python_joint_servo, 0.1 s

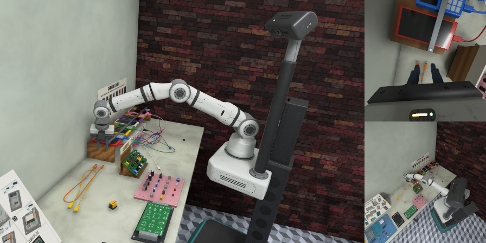R joints -36 62 53 -13 65 92, 678 386 922, 14 -16 -98, -78 -63 -1, 28. Torso joints 532. Base. Camera -156 1207 1549, 40 -84 -37, -87 -47 12
arm.servo_j([-0.622, 1.075, 0.920, -0.231, 1.137, 1.612])
arm.gripper.move(0.028)
torso.move(0.532)
base.move(0.000, 0.000, 0.000)

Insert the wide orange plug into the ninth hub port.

arm.servo_j([-0.655, 1.220, 0.723, -0.218, 1.204, 1.689])
